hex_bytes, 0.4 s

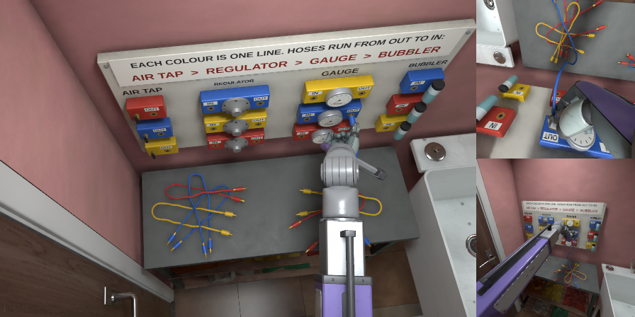R 293 942 490, 43 9 90, -17 99 -2, 0, tips 16 41 121, 16 61 122, 6 35 82, -9 30 72, -17 30 62. Base. Camera 1277, 0 92 40, 100 0 0

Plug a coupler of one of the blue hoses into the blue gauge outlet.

7EF7E380A800800800FFF80883F80280D7DF8017FE7FF7D98037EE7C77F97FF7D7800800800
